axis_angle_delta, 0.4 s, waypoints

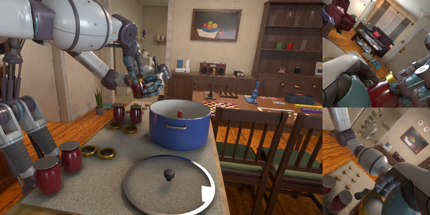R 598 1 294, 16 25 -96, -8 97 24, 63, tips 22 15 153, 34 99 155, 9 97 154. L 611 19 231, -68 -67 -30, -71 70 5, 88, tips 21 -4 153, 33 -112 155, 9 -113 154. Base. Camera 838 -847 442, -13 94 -32, 99 15 4

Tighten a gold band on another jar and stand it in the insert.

right position: -0.1 0.0 0.1; rotation: -0.16 -0.24 0.96 18.0; gripper: 4.8; thumb: 0.1 3.4 -0.6; index: -0.2 -1.6 -0.2; middle: 0.0 -1.6 -0.4
left position: -0.9 -0.9 -0.4; rotation: -0.51 0.86 0.02 0.3; gripper: 7.8; thumb: 0.0 -0.7 0.0; index: 0.0 0.3 0.0; middle: 0.0 0.4 0.0
base: 0.0 0.0 0.0
